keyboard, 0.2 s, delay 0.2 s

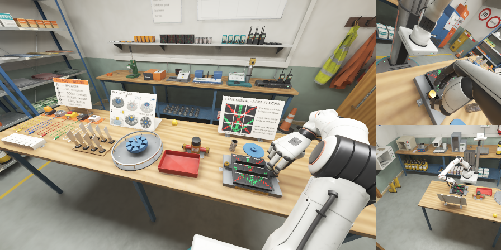R 464 557 385, -6 100 -2, -94 -6 -35, 40, tips 21 36 176, 34 97 178, 9 97 178, -14 57 93, -30 55 84. Base. Camera 656, 0 59 81, 100 0 0

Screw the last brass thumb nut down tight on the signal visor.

> r30 x1
